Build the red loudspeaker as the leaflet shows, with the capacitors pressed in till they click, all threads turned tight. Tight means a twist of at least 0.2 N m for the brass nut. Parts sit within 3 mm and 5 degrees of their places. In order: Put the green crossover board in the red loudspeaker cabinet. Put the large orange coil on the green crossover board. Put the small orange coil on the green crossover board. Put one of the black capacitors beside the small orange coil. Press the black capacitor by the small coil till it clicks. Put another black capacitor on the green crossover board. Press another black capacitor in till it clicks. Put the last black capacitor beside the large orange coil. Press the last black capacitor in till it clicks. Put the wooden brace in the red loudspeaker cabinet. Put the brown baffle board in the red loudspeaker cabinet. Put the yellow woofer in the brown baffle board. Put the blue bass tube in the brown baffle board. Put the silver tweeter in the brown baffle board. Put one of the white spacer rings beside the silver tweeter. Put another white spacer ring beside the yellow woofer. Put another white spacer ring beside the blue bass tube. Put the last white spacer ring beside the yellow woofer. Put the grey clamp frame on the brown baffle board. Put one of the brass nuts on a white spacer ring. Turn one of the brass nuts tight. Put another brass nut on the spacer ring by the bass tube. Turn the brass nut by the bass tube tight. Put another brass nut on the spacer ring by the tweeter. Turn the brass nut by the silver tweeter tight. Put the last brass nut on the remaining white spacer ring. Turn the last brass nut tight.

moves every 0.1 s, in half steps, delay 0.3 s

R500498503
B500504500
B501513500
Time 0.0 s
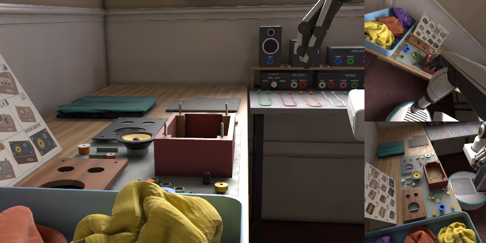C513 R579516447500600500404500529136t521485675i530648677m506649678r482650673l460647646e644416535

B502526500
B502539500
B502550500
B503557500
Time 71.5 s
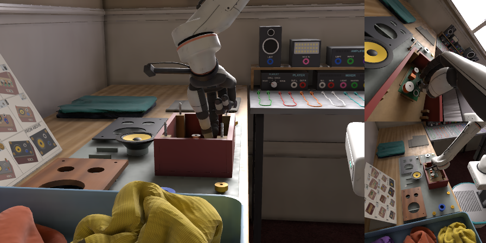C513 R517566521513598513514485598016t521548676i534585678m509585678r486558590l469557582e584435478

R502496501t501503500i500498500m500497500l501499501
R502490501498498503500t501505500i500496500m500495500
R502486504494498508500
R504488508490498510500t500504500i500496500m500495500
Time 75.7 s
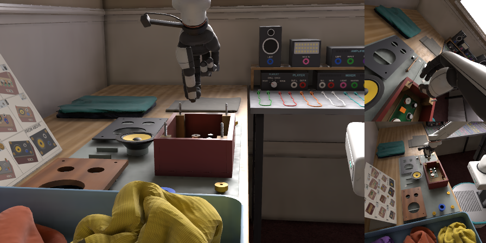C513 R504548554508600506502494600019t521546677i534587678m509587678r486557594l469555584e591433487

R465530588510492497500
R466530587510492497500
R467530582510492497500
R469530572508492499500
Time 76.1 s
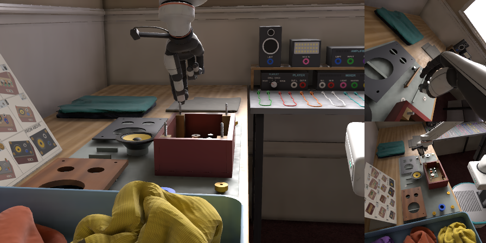C513 R496554574512599511496489599019t521546677i534587678m509587678r486557594l470555584e579440496

R476526559507494498500
R485522541506496499500
R493512520
R498504503503498502500
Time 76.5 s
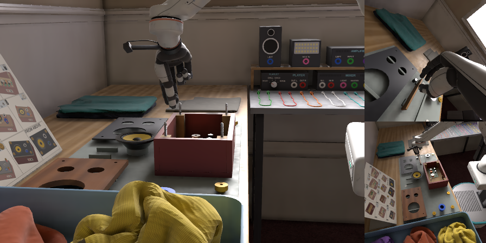C513 R491560589514598516491486599019t521546677i534587678m509587678r486557594l470555584e570449504

hold
R501500498
hold
hold
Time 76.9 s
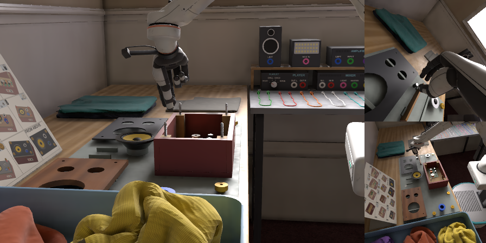C513 R490561591513598517490484598019t521546677i534587678m509587678r486557594l470555584e569450506

R501500498
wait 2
R501498498
hold
R501498498
R503508502500502500500
R507524508500508500500
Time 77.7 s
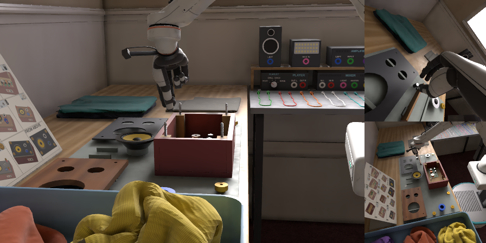C513 R490561591513598517490484598019t521546677i534587678m509587678r486557594l470555584e569451506

R509540512500510500500
R509548512500510500500
R507546508
R503536502
R503522500
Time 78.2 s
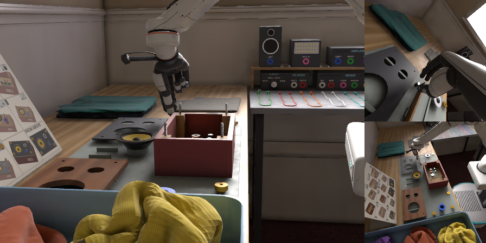C513 R491568592514598516495484599019t521546677i534587678m509587678r486557594l470555584e565455508

R501510498
R501500498
hold
R503498500500502500500
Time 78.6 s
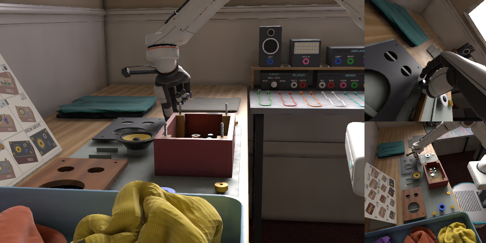C513 R491575593515598516497484599019t521546677i534587678m509587678r486557594l470555584e563458509

hold
hold
Rt500506500i500494500m500495500
hold
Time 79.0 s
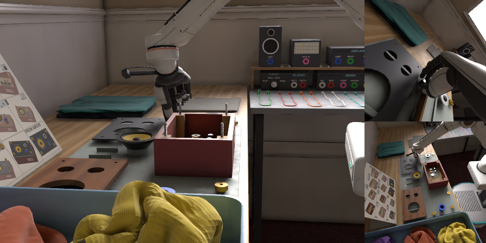C513 R491575593515598516497484599019t521546677i534587678m509587678r486557594l470555584e563458509

Rt500506500i499493500m500495500
Rt500505500i499493500m500495500
Rt500500499i500498499m500495500
Rt500503499i500497499m500499500
Rt501509497i499496498m499498498r500500498l501501499
